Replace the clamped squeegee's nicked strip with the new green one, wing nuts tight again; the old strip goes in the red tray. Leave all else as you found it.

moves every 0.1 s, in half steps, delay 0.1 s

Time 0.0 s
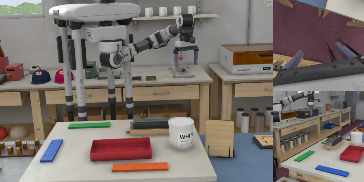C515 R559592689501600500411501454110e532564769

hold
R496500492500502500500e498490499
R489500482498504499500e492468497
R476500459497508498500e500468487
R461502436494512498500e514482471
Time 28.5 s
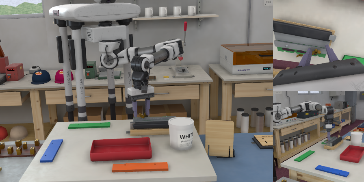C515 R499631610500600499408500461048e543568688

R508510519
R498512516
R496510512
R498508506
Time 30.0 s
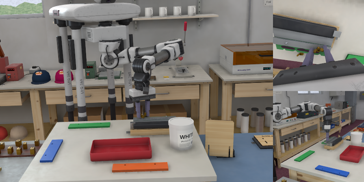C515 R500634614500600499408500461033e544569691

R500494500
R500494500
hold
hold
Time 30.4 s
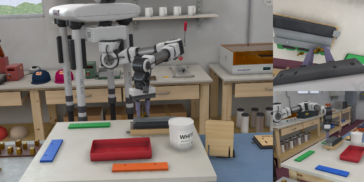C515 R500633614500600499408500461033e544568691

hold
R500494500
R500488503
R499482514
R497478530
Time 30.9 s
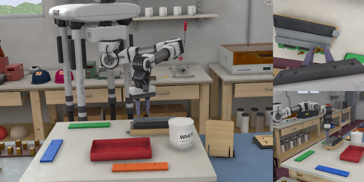C515 R500631614500600499408500461033e544568692

R495484556500498500500
R495498576
R496524572500498500500
R496546552
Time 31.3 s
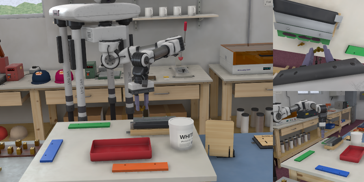C515 R499629626501600499408500460033e546566701

R497566528
R500572510
R499564502
R500548500
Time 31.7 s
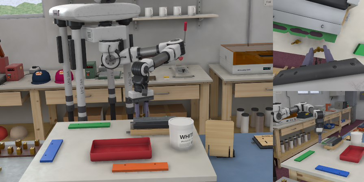C515 R498643632500600499408500460033e548571706

R498528499
R500514500
hold
hold
R500504500502498501515
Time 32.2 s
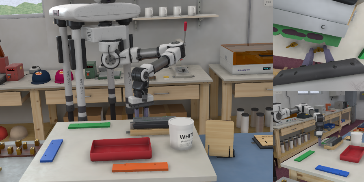C515 R498647631500600499408500460033e548574705

hold
R500504500500500500500
hold
hold
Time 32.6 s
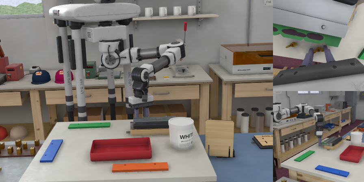C515 R498648631500600499409500460048e548574704

hold
R502492501
R500482500
R500464500
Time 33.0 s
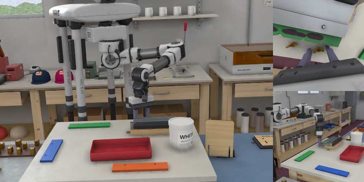C515 R498647632500600499409500459048e548574705

R500442500
R501430498500498500491e498472509
R502430497500496500500
R506444492502488501500
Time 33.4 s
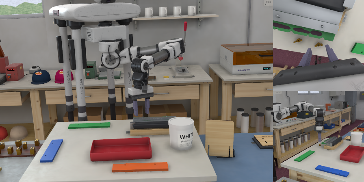C515 R498635631500600499409500459048e548569706

R511464488502476501500
R513484482500468500500
R516496479500464500500
R518502479500462500500
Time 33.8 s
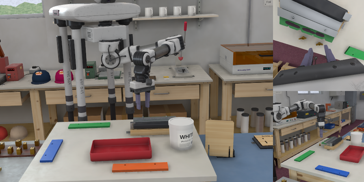C515 R501629629500600500418500443039e547565706

R518502479500460500500
R518502479500460500500
R517500478500460500500
R517502478501460498500
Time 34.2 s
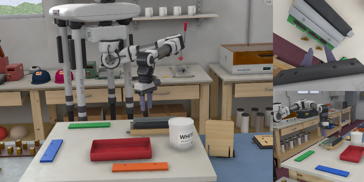C515 R505629624500600500437500422039e547564704

R518502479501460498500
R518502479500460500500
R518500479500460500500
R517500478500460500500
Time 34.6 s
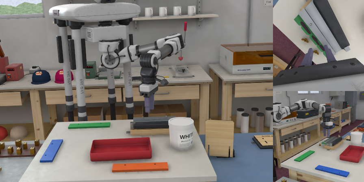C515 R508629620500600500462500408039e546563701

R517500478500462500500
R517506480500464500500
R516512482498466499500
R512524484498474499500
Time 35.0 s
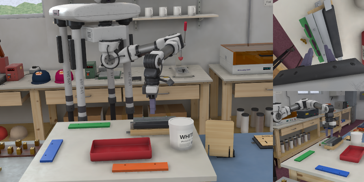C515 R512630615500600500488500401039e545562698

R507536490500484500500
R502536497500494500472
R500524500
R500512500500500500500
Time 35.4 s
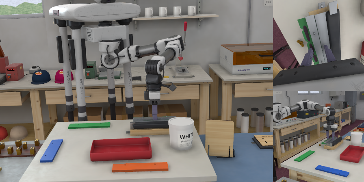C515 R513637614500600500498500400039e545565696

hold
hold
hold
hold
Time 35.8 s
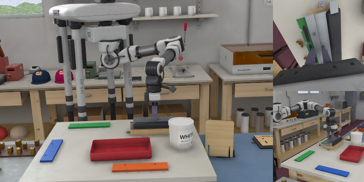C515 R513637614500600500499500400022e545566696

hold
R500496500
R500490500
R498474499
R494462495
R476458485
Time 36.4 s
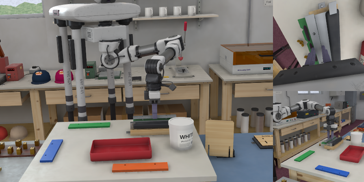C515 R513634614500600500499500400022e545565696

R457464470
R435478456
R421492446
R413500440
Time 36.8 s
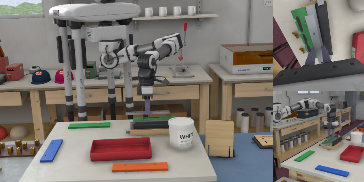C515 R503628607500600500499500400022e542561689

R411502438
R410502440
R410502440
R414504441
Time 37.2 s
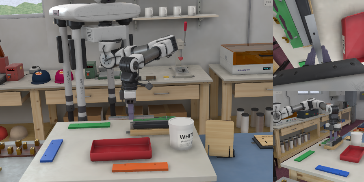C515 R485628594500600500499500400022e533562671

R422510447
R442528461
R464548475
R484566488
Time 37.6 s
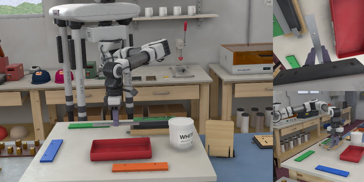C515 R471632584501600500499500400022e523564657

R495572496
R500562500
R500544500
R500526500
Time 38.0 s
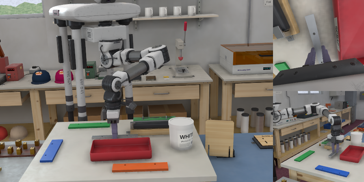C515 R469646583500600500499500400022e521571654

R500512500
hold
hold
R502504501500500500516
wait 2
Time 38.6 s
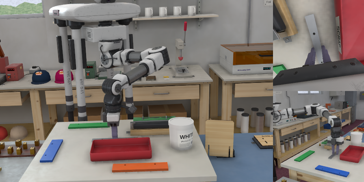C515 R469648583500600500499500400022e521573653

hold
hold
hold
R501498498500500500520
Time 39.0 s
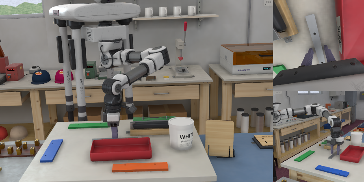C515 R469648583500600500499500400037e522573654

R501488498
R500464500
R503436502
R513424510
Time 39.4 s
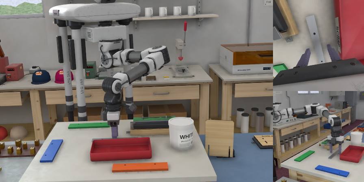C515 R470645583500600500499500400057e522571654

R526426519
R543442532497500500500
R562464547494500501500
R576486559494500501500
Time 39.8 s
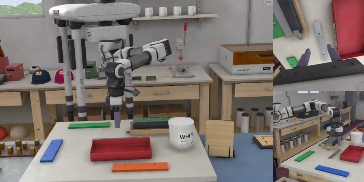C515 R474631587500600499499499400057e526563660

R582494561496500499500
R583498562496500499500
R583498562494500501500
R582498564494500501500
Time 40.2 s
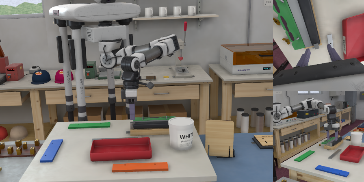C515 R491629599501600495498495400057e537561678

R583498562494500501500
R575506556496500499500
R564520548496500499500
R542534534
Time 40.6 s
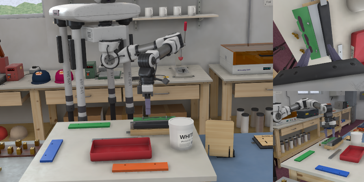C515 R507629612500600490498490400057e545562699

R522544517
R508540506
R502530501
R500518500
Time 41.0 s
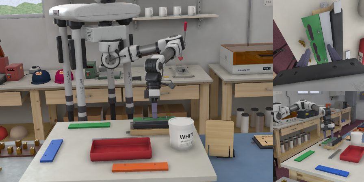C515 R513636617500599489498489401057e547566705

R500512500
hold
hold
R502504491500500500500
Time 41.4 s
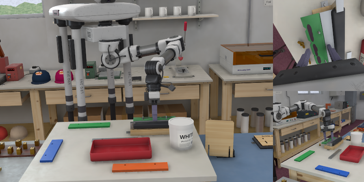C515 R513638617500599488498488401057e547566705

R499500484497500500497
R500500483493498500497
R499500492490498500500
R501500496487500500500
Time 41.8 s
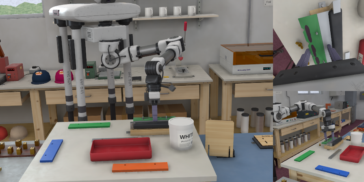C515 R513638615501599486499486401058e547567705

R500502493484500501497
R500502493484500501500
R500502493484500501497
R499500494
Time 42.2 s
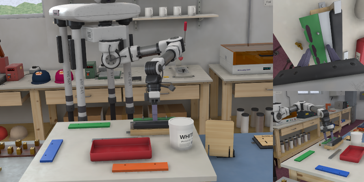C515 R513639616500597478499478403052e548569711

R500500497494500501497
R500500500
R500500503497500500497
R500500503498500499497
